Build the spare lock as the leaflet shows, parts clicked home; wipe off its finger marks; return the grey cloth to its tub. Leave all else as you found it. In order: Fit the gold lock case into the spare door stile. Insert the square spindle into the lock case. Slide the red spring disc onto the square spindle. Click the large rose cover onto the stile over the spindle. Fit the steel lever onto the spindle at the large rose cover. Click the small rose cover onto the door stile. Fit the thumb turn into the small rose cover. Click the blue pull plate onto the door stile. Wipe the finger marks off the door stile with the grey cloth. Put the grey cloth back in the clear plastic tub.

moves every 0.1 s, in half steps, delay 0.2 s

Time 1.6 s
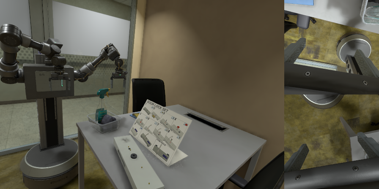C515 R349577528500600500580500560110e300488490 L453571571500600500420500440110e422492627

hold
R500498500 L500498500
R500490500e500490500 L500490500e500490500
R500480500e500480500 L500480500e500480500
R500470500e500470500 L498470501e500470500
R498464501e500464500 L498464501e500464500
R498454501e498456501 L500454500e498458501
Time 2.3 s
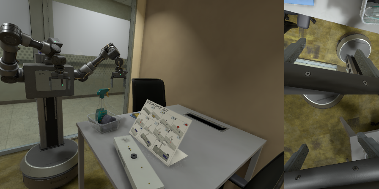C515 R349575528500600500580500560110e299486490 L453569571500600500420500440110e422490627

R500446500e496452501 L500446500e496452499
R500448500e496452501 L500448500e497452499
R498454501e498454501 L498452501e497454499
R500456500e500456500 L500456500e500456500
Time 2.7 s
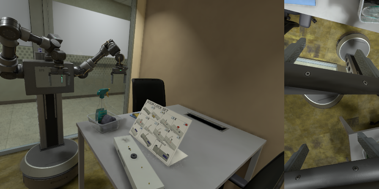C515 R349566528500600500580500560110e299478491 L453560571500600500420500440110e422481626

R500456500e500458500 L499456498e500456500
R500460500e502458499 L500458500e502458499
R498458501e500458500 L500456500e500458500
R498460501e500460500 L500460500e500460500
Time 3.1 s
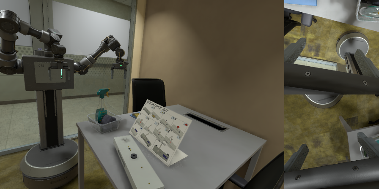C515 R349556528500600500580500560110e299468491 L453550571500600500420500440110e421472626

R500458500e500458500 L500460500e500458500
R499458498e500458500 L498458501e500456500
R500458500e500456500 L500456500e500456500
R500458500e502458499 L499458498e502458499
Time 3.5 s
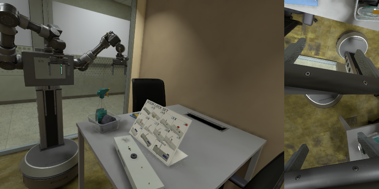C515 R349548528500600500580500560110e299460491 L453542571500600500420500440110e421463626

R500456500e502458499 L500456500e502458499
R500456500e500456500 L498456501e500456500
R500454500e498454501 L500454500e498454501
R498458501e500456500 L500458500e500456500
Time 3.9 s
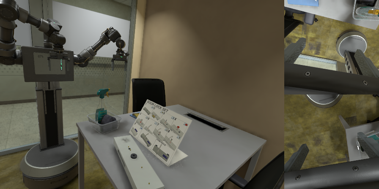C515 R349539528500600500580500560110e299451491 L453533571500600500420500440110e421455626

R498458501e501458497 L500458500e502458499
R500456500e500456500 L498456501e500458500
R500456500e500456500 L500456500e500458500
R500458500e500458500 L500458500e500458500
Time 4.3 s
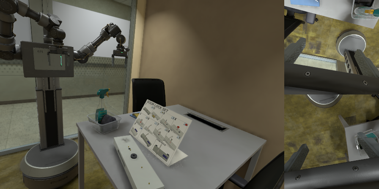C515 R349530528500600500580500560110e299442491 L453524571500600500420500440110e421445626

R498458501e500458500 L500458500e500458500
R499460498e500458500 L497458499e500458500
R499460498e502458499 L497458499e500458500
R500462500e503460497 L500462500e503460501
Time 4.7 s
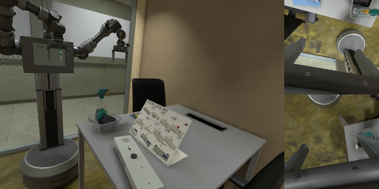C515 R349521528500600500580500560110e299433491 L453515571500600500420500440110e421437626

R500470500e507464496 L500470500e507464502
R500480500e506474498 L500480500e505476503
R500490500
hold
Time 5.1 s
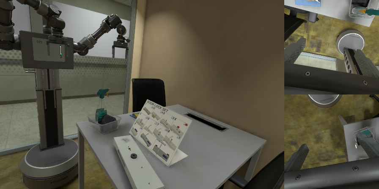C515 R349513528500600500580500560110e299425490 L453507571500600500420500440110e422428627

hold
hold
hold
hold
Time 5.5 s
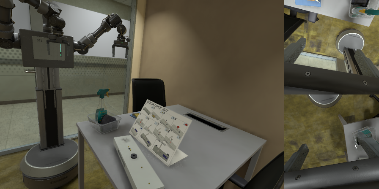C515 R349512528500600500580500560110e300423490 L453506571500600500420500440110e422427627

L500498500 B500500503
B500500508
B500500517
B500500525
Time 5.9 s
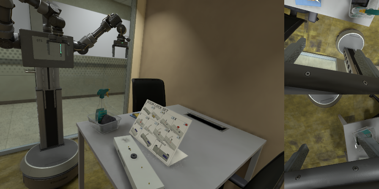C515 R349512528500600500580500561110e300423490 L453506572500600500420500439110e422427627

L499500504 B500500534
R501500504 B500500540
L501500504 B500500548
L500498502 B500500554
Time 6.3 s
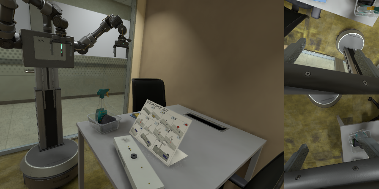C515 R354512532500600500575500567110e306423491 L453506584500600500425500433110e419427635

B500500561
R500498502 L498498502 B500500566
B500500571
B500500575
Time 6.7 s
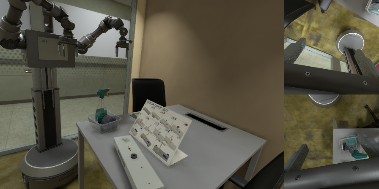C515 R362512543500600500563500578110e321423494 L452506610500600500437500422110e410427654

B500500579
B500500582
B500500586
B500500585
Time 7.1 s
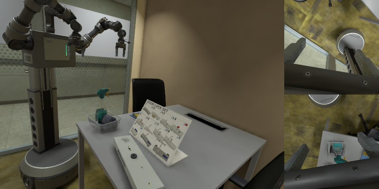C515 R370512559500600500544500590110e340423502 L442506644500600500456500410110e393427677

B500500588
L497500501 B500500587
B500500586
B500500583
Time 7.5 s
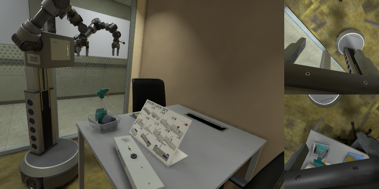C515 R374512578500600500520500598110e359423515 L423506679500600500480500402110e367427698

B500500581
B500500579
B500500574
L501498498 B500500570
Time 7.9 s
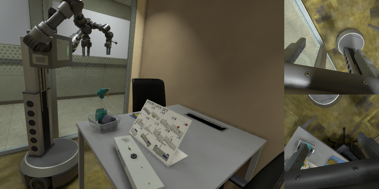C515 R373512598500600500496500600110e374423533 L396506708500600500504500400110e337427713

B500500565
B500500559
R500500497 B500500553
B500500546
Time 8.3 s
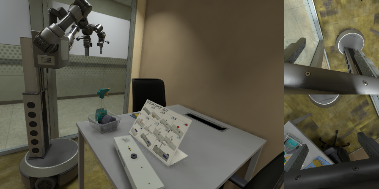C515 R369512613500600500476500597110e384423551 L370506725500600500524500403110e310427718

B500500539
L502500496 B500500530
B500500523
B500500515
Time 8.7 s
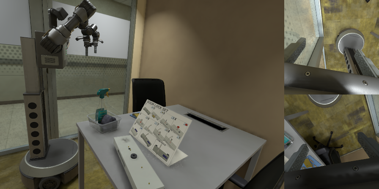C515 R365512622500600500464500593110e388423563 L351506734500600500536500407110e291427719

R502500496 L503498498 B500500507
hold
hold
hold
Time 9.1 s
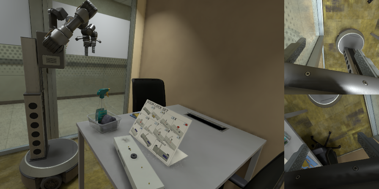C515 R364512625500600500460500592110e389423568 L346506735500600500540500408110e285427719

hold
hold
E495501
E477505
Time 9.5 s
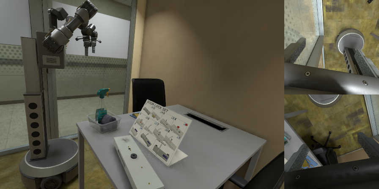C515 R364512625500600500460500592110e389423567 L347506735500600500540500408110e285427719

E447511
E413518
E382525
E362529
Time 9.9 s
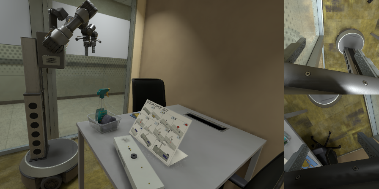C515 R364512625500600500460500592110e389423567 L347506735500600500540500408110e285427719

E353531
E359530
E377526
E406520
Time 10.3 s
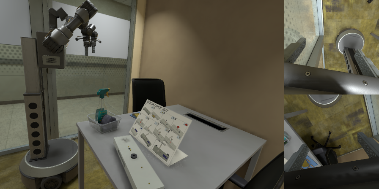C515 R364512625500600500460500592110e389423567 L347506735500600500540500408110e285427719

E443512
hold
hold
hold
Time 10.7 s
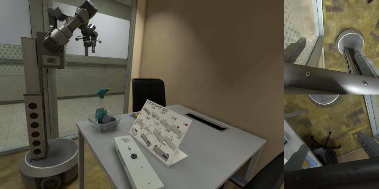C515 R364512624500600500460500592110e389423567 L347506735500600500540500408110e285427719

hold
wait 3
B505500497
B514500492
B524500485
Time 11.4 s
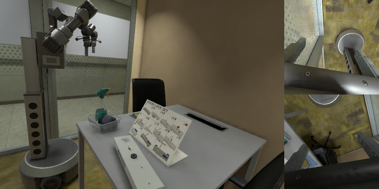C515 R364512625500600500460500592110e389423567 L347506735500600500540500408110e285427719

B534499478
L514504503 B544499471
B551498467
B558498464
